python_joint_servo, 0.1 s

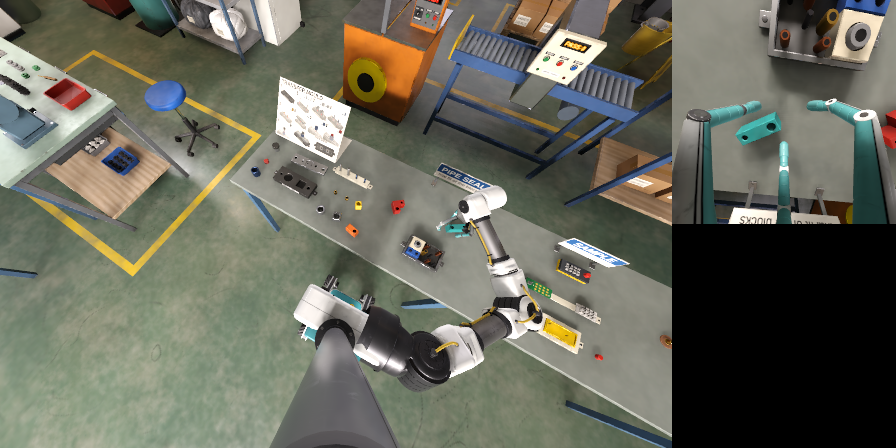R joints 62 47 -63 99 72 -98 -19, 598 -279 81, 0 1 -100, 42 91 0, 79, tips 0 -46 200, 40 23 199, -40 23 199. Torso joints 426. Base. Camera 33 17 1065, 32 17 -93, 46 -89 -1
arm.servo_j([1.088, 0.817, -1.097, 1.722, 1.259, -1.714, -0.328])
arm.gripper.move(0.079)
arm.move_thumb(0.000, -0.046, 0.200)
arm.move_index(0.040, 0.023, 0.199)
arm.move_middle(-0.040, 0.023, 0.199)
torso.move(0.426)
base.move(0.000, 0.000, 0.000)

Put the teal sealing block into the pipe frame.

arm.servo_j([1.100, 0.780, -1.103, 1.587, 1.221, -1.686, -0.339])
arm.move_index(0.041, 0.023, 0.199)
arm.move_middle(-0.041, 0.023, 0.199)
